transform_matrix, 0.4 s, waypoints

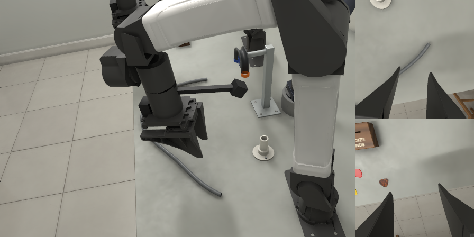R 398 -297 120, -4 -2 -100, -9 100 -1, 75. L 264 206 115, -12 7 -99, 26 97 4, 47. Camera 252 627 570, 9 -74 -67, -99 1 -13
right matrix: -0.995 -0.087 -0.040 0.398 -0.087 0.996 -0.017 -0.297 0.042 -0.013 -0.999 0.120; gripper: 0.075
left matrix: -0.960 0.255 -0.116 0.264 0.248 0.966 0.075 0.206 0.131 0.043 -0.990 0.115; gripper: 0.047

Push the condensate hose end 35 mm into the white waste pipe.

left matrix: -0.743 0.634 -0.216 0.266 0.591 0.772 0.234 0.211 0.315 0.046 -0.948 0.061; gripper: 0.040
